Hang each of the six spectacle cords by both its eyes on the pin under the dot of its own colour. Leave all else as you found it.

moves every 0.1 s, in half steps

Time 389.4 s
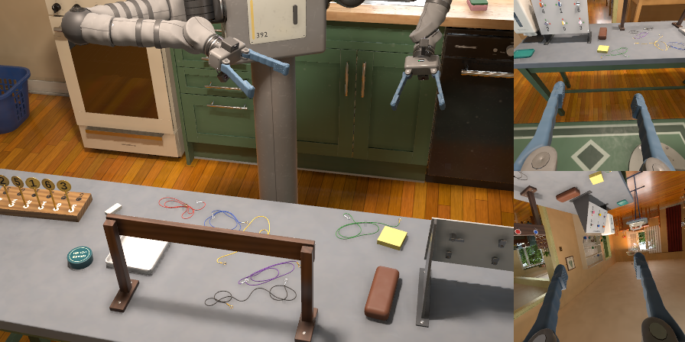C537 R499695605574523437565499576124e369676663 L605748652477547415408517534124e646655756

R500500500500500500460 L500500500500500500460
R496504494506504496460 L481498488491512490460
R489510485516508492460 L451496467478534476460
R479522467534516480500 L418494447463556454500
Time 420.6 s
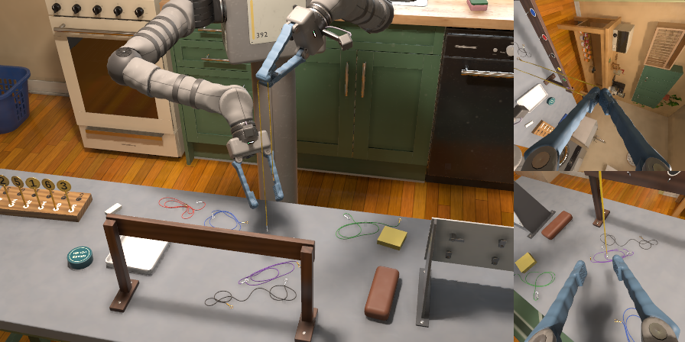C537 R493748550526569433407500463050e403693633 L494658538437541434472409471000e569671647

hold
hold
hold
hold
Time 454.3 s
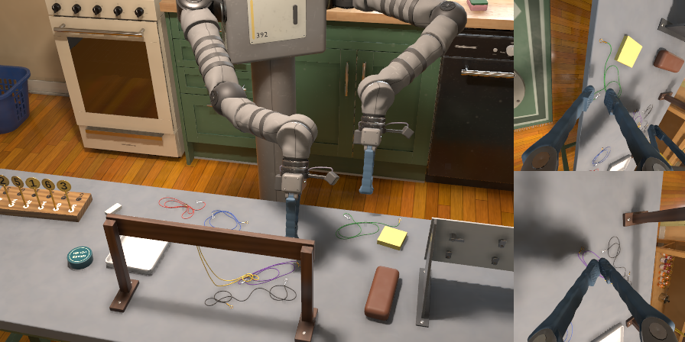C537 R506767534492587452485451414000e469723634 L559769584489588455478453414020e624687669

R487566479485436500500
R487576479483432499500
R488576482484436498500
R492564488488454497500
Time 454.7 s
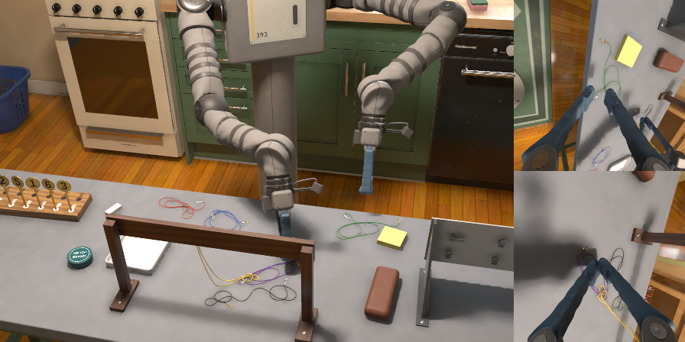C537 R504778530510583446515445418000e456733637 L559769583488588455478453414020e624687669

R494552493492472499500
R497538497
R503526499498494499500
R510514496
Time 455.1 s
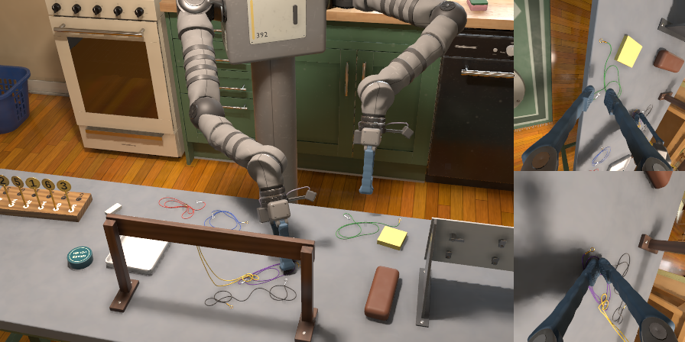C537 R503785530515582445522443421000e452736638 L559769584489588455478453414020e624687669

R522506494498496499500
R540502493496494498500
R554504494496492498500
R567502499496492498500
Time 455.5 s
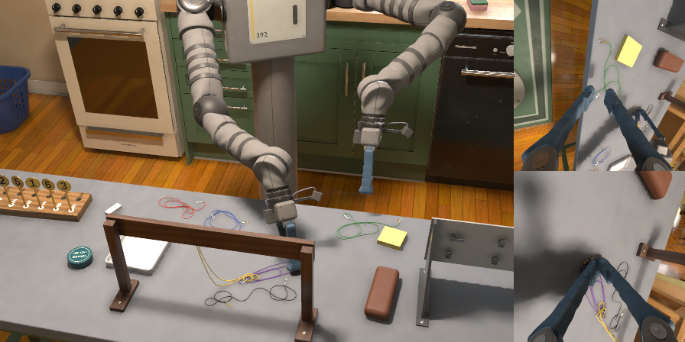C537 R508785529517581444524442422000e455735638 L559769584489588455478453414020e624687669

R574502504494492498500
R576504510494492498500
R574502515494492498500
R575502522496490498500
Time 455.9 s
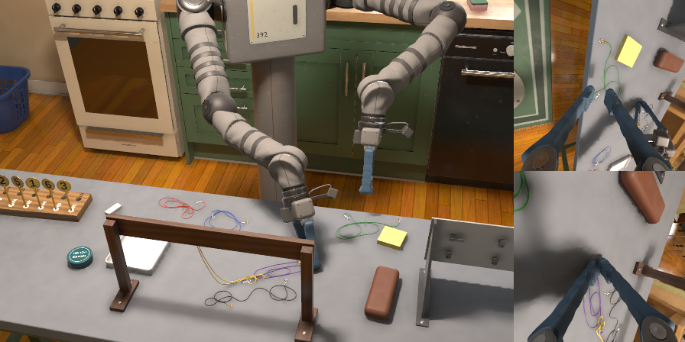C537 R521785530520579442527439426000e462733638 L559769584489588455478453414020e624687669

R574504524498490499500
R573502528498490499500
R573502528500492500500
R570502529500492500500
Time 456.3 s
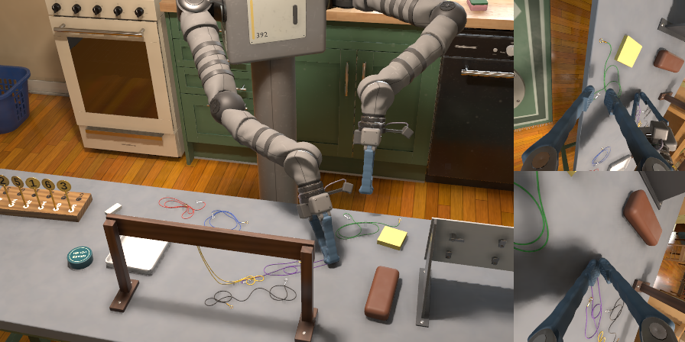C537 R533785535524579443531438428000e467733639 L559769584489588455478453414020e624687669

R565502527500492500500
R552502521
R539502516500494500500
R524502510
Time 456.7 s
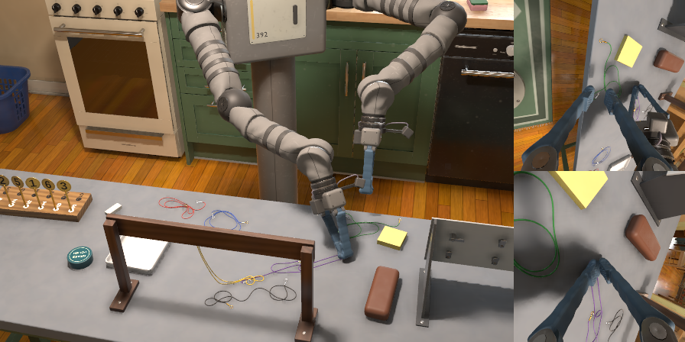C537 R541785538526579444534438429000e472732640 L559769584489588455478453414020e624687669

hold
R504502502
hold
hold
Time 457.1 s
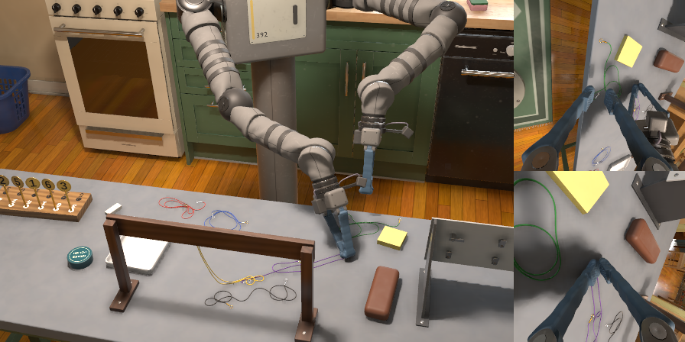C537 R542785539526579444534438429000e473732640 L559769584489588455478453414020e624687669

hold
hold
R491502496500502500500
R481500492502504501500
R462498487502508501500
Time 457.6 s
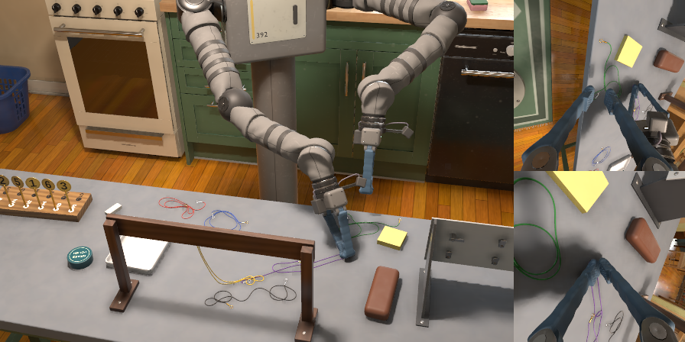C537 R541785538526579444533439428000e473732640 L559769584489588455478453414020e624688669

R444496479504510502500
R432498476504510502500 L500500500
R428498475504510502500
R432502476502510501500e461500489
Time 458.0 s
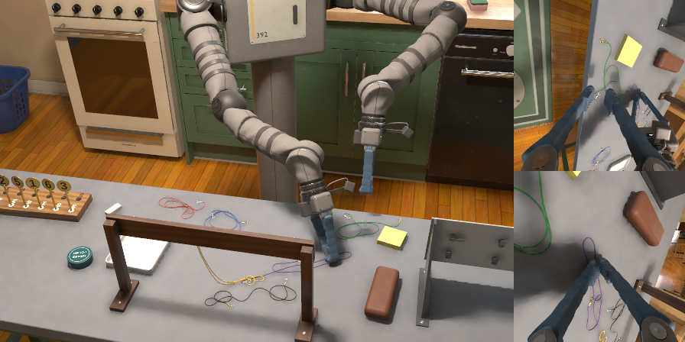C537 R532785535522580445530440426000e468732639 L559769584488588455478453414020e624688669

R437504480502510501500
R453504494502508501500
R463504511504508502500
R471504534506510502500
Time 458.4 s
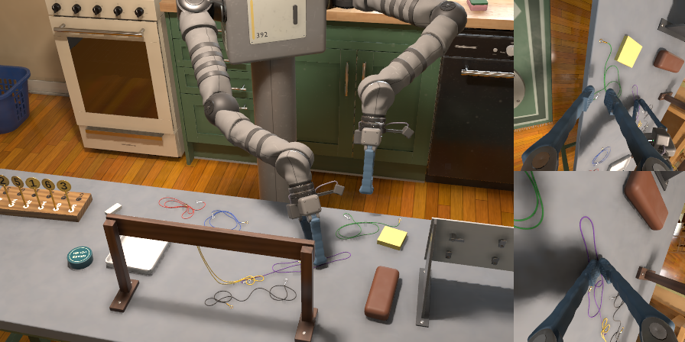C537 R523785534519581444526441423000e463733638 L559769584488588455478453414020e624688669

R475504555507514503500
R477504573509516504500
R476504581510518502500
R473504582510522502500
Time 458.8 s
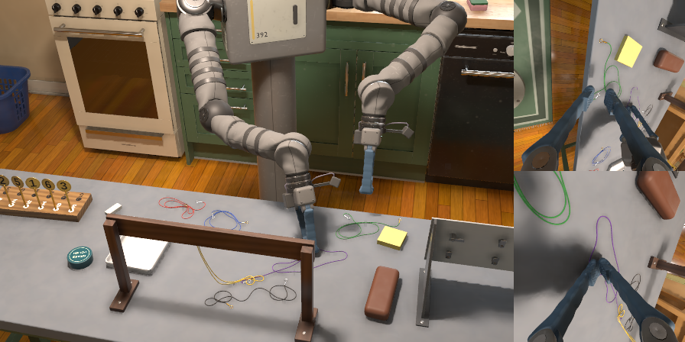C537 R519785545513584447520445419000e458741643 L559769584488588455478453414020e624688669

R473504582510524502500
R470504583512528503500
R470504583510528502500
R470504585512530503500
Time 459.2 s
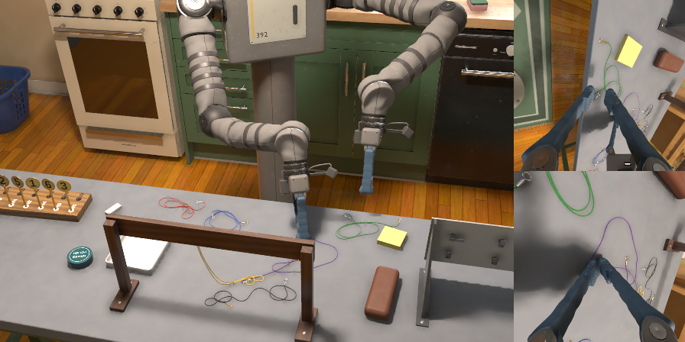C537 R514785558505586449508449414000e457750650 L559769584488588455478453414020e624688669

R472504584510530502500
R475504583508530501500
R477504583504528500500
R478504584504528502500
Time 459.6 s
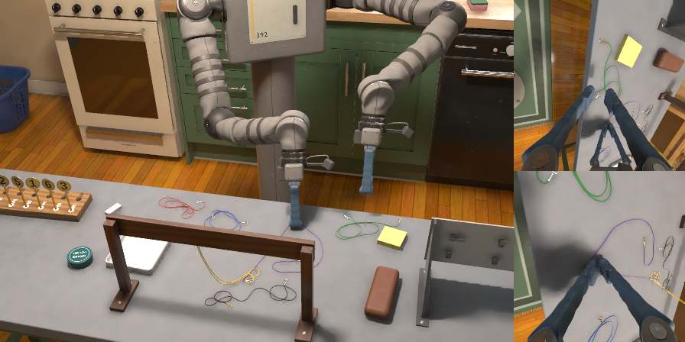C537 R510785569499588452496452412000e459758659 L559769584488588455478453414020e624688669

R480502585502528501500
R483502584502526501500
R485502578502524501500
R492502568501518503500
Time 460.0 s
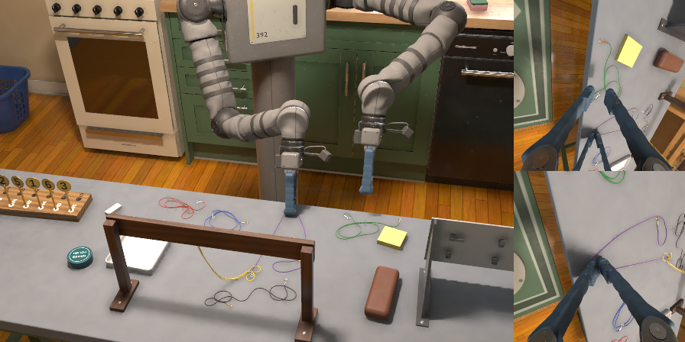C537 R507785584491588453482453414000e463765670 L559769584488588455478453414020e624688669

R496502557501514503500
R501502539
R502502527
hold
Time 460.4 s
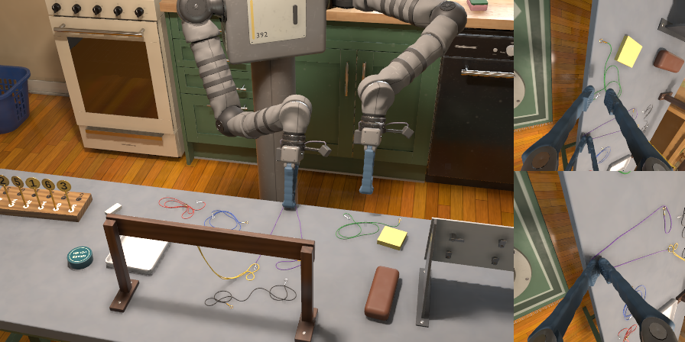C537 R507785590489588454479452415000e466767676 L559769584489588455478453414020e624688669

hold
hold
hold
hold
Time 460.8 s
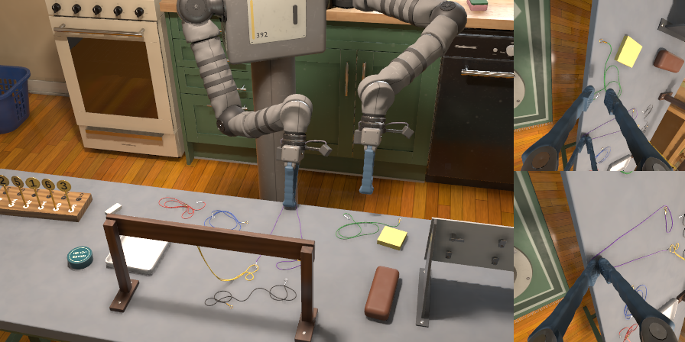C537 R507785591488588454479453415000e467767677 L559769584489588455478453414020e624687669

hold
hold
hold
R500500500
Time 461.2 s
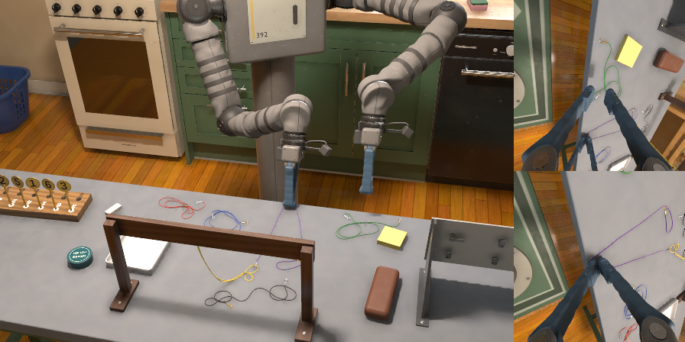C537 R507785591488588454479453415000e467767677 L559769584489588455478453414020e624687669

R498494499
R492482499
R481466499
R465446501499504497500e507496499
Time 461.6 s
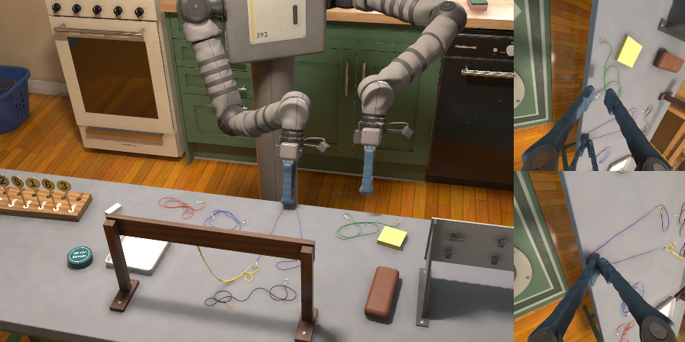C537 R506783591488588454479453415000e468767677 L559769584489588455478453414020e624687669

R448432500496508494540e503498499
R428424490491516485540e493500497
R415426476486524477540 L496500500
R402432460482532469540 L477504504
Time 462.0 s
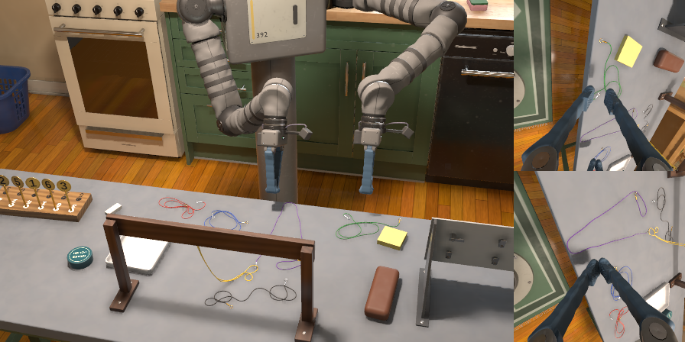C537 R494770589492587450466451420005e467767677 L559769584488588455478453414020e624688669

R398438449480538464540 L452508511
R394440441479540457535 L416514520
R395440440480540453500e455498477 L387518527
R393440439482538449500 L366522531
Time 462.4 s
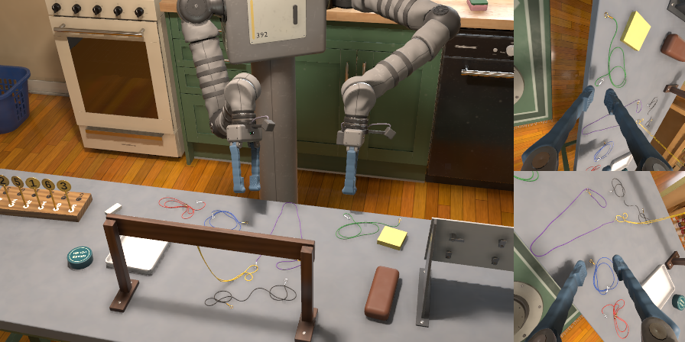C537 R477760580501582442439455435050e462767674 L545772587488588455478453414020e618688664

R393440439485536446500 L359522533
R395440440487536443500 L356524534
R396440442489534442500 L358524535
R398442443493532443500 L369528530
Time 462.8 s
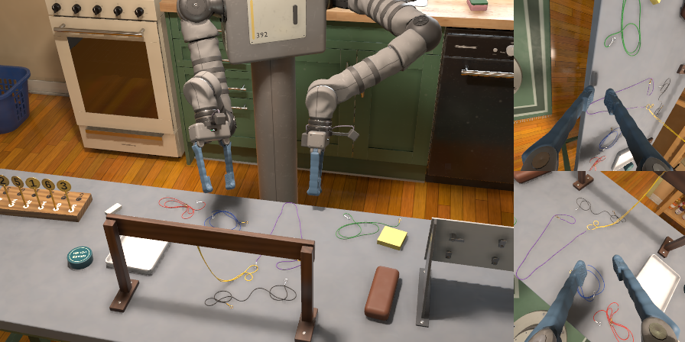C537 R462752571513576436418472450050e458765668 L525775591489588455478453414020e604691655

R405446448497530445500 L387532527
R422456457499524454500 L418534520
R444468468501516466500 L449534514
R466482482499510480500 L475534507
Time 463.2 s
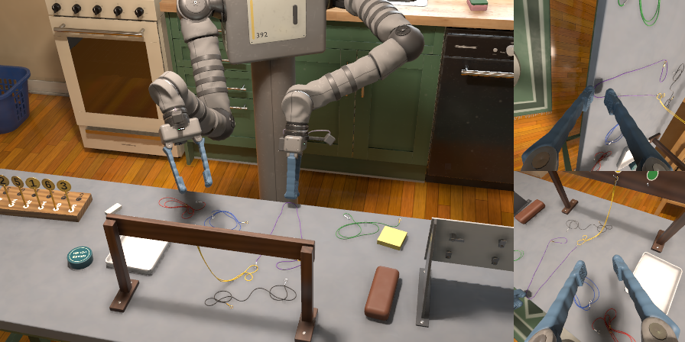C537 R448744563525570433407498463050e457759659 L509781595489589455478453414020e592695650

R484490491 L490534503e488518497
L496530500
L497526501
R500500500500500500500 L500520500
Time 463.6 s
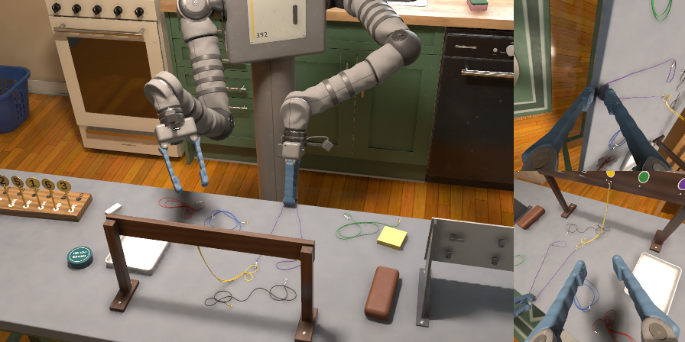C537 R447743562525569432406500465050e457758658 L508786595489588455478453414020e590698650

L500514500500500500480
hold
L500504500
hold
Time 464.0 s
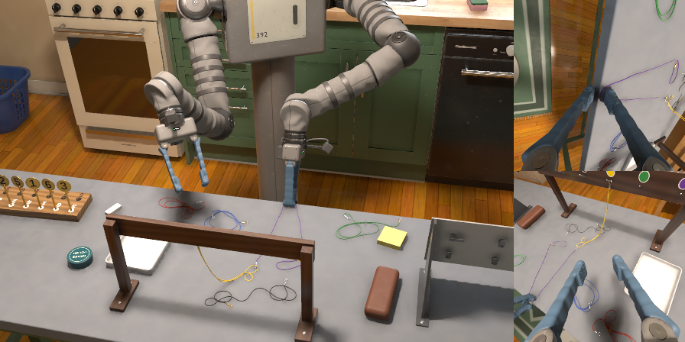C537 R447743562526569433407500464050e457758658 L508787595489588455478453414018e589699650

hold
hold
hold
hold
